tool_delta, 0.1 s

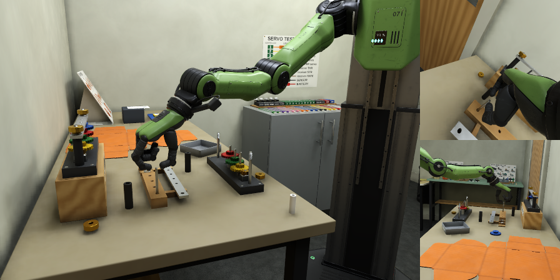R -123 234 646, -8 100 -5, -85 -9 -51, 9, tips 17 29 107, 18 62 108, 6 44 74, -10 40 66. Base. Camera 312, 0 24 97, 100 0 0

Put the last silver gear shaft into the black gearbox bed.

R500499511500500499498t500502500i500499500m500500500r500500500 B500500500
